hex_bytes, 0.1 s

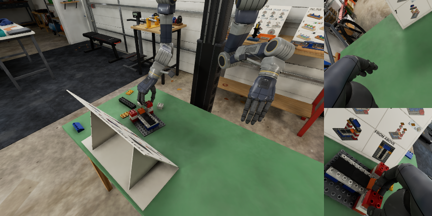R -83 482 638, 0 100 1, -81 1 -59, 26, tips 15 25 124, 23 66 125, 5 66 125, -10 43 56, -22 42 51. L 332 398 461, 0 100 0, 56 0 83, 96, tips 15 12 123, 21 -106 124, 4 -106 125, -13 -107 122, -28 -104 102. Base. Camera 563, -1 63 77, 100 2 0

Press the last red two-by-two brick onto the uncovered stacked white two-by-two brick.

7FB7FD7FC800800800E2F80080080080480E8027FF810808800800800800800800800800800800800800000800800800800800800800800800800800800800800800800800800
